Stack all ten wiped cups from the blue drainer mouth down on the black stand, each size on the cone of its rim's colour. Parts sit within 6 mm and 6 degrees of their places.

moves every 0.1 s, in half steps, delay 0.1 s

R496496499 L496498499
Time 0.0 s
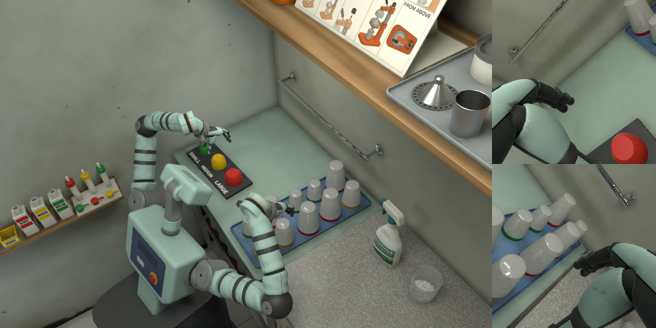C546 R489808469500600500577500564081t513490603i518589604m503590605e482810397 L437801559500600500423500436081t513510603i518411604m503410605e363788584

R496492499 L496492499
R494480498501500498500e498486499 L494480498501500498500e492480493
R492468497e494468494 L493468496e483462488
R489456494e487454489 L489456494e482448485
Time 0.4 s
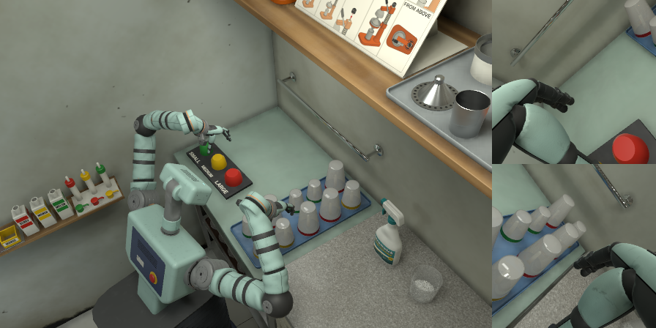C546 R489806469500600500577500564081t513490603i518589604m503590605e482809397 L437798559500600500423501436081t513510603i518411604m503410605e362786583

R491450495e486448491 L491450497e484446486
R494444498e489444496 L496444499501500498500e489444483
R497448501500500500500e491446497 L500450500e490448486
R499454502e490450492 L499456502e491452489
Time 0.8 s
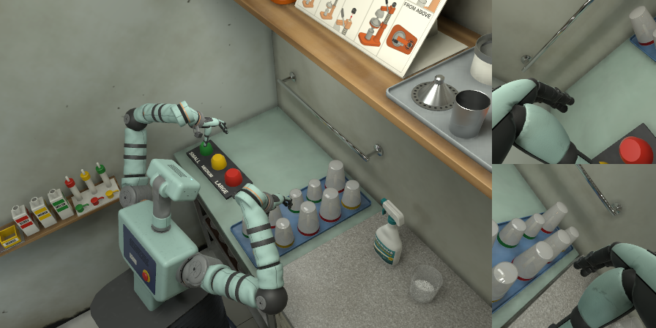C546 R487794468501600500577499564081t513490603i518589604m503590605e479798395 L435787557501600501423501436081t513510603i518411604m503410605e358774578

R499458502e488452492 L497458501e492454491
R498456499501500498500e488452492 L497458501e493454489
R496458499e490454492 L496460499e494456492
R496460501e490452492 L496460499e494456492
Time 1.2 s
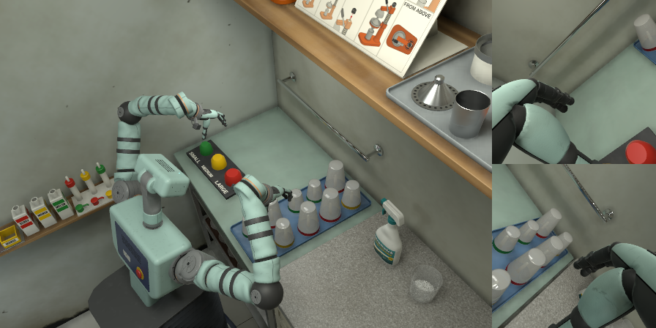C546 R488785468501600501577499564081t513490603i518589604m503590605e476787393 L435778558501600501423501436081t513510603i518411604m503410605e355763576

R497458501e491450495 L497458501e495456490
R497456501e492454497 L499460502e497456490
R499458502e492454497 L499460502e497458490
R499460502e492456497 L499460502500500500500e497460490
